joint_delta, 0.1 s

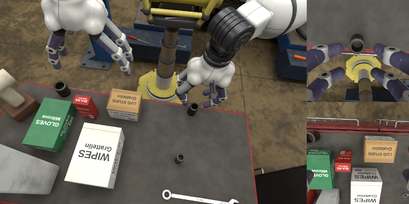R joints 140 26 -122 73 -47 99 127, 720 -293 274, 0 0 -100, 0 100 0, 202, tips 29 -117 235, 29 116 235, -29 116 235, -29 -116 235. L joints 128 16 -115 81 -52 85 -35, 718 96 105, 0 0 -100, 0 -100 0, 61, tips 29 44 234, 29 -42 235, -29 -42 235, -29 42 235. Torso joints 570. Camera 1111 -78 748, -48 0 -88, -9 100 4

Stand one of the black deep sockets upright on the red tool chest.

L495502498516494487510502t500500500i500498500m500498500r500502500
